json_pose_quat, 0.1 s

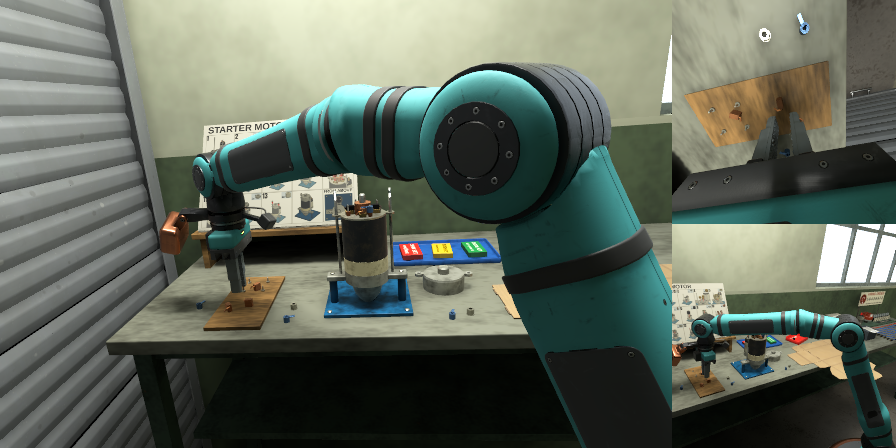R 833 274 61, 0 0 -100, -89 45 0, 18. Camera 61 352 385, 90 -35 -28, -38 -92 -8
{"arm": {"position": [0.833, 0.274, 0.061], "rotation": [0.002, 0.524, -0.852, 0.001], "gripper": 0.018}}

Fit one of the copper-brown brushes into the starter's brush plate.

{"arm": {"position": [0.834, 0.275, 0.055], "rotation": [0.001, 0.525, -0.851, 0.000]}}
